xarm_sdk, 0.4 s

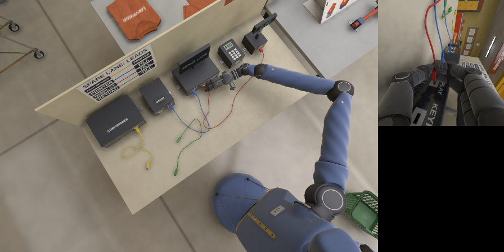R 882 -323 60, 34 90 -26, 5 26 96, 2, tips 0 -28 180, 15 -5 165, -15 -1 170. Base. Camera 633 99 1339, 12 -12 -99, -69 -72 1
arm.set_servo_cartesian([882.5, -322.6, 60.4, 105.1, 2.5, 160.1])
arm.set_gripper_position(14)
arm.move_thumb(0.0, -28.0, 180.4)
arm.move_index(15.2, -4.7, 165.3)
arm.move_middle(-15.2, -1.4, 169.5)
base.move(0.0, 0.0, 0.0)

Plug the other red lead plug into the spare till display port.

arm.set_servo_cartesian([889.0, -323.8, 60.9, 105.1, 2.5, 160.0])
arm.set_gripper_position(0)
arm.move_thumb(0.0, -9.5, 175.4)
arm.move_index(15.2, -16.2, 157.5)
arm.move_middle(-15.2, -11.1, 164.4)
